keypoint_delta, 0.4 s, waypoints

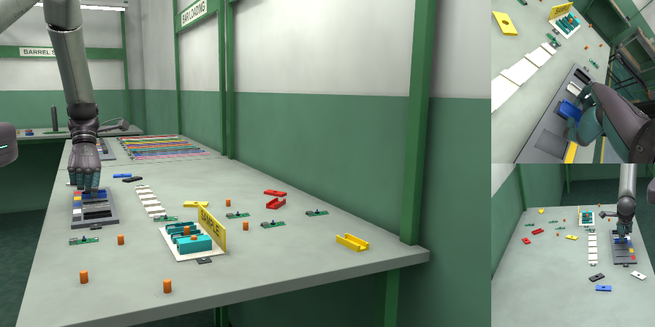R -393 276 1004, -7 99 8, 37 10 -92, 13, tips 18 27 106, 17 66 107, 6 45 63, -10 43 56, -22 42 51. Base. Camera 302, 0 19 98, 100 1 0

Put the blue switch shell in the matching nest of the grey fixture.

R502507499502501492492499516t499506497i501492497m500500500r500499500l500500500 B500500500
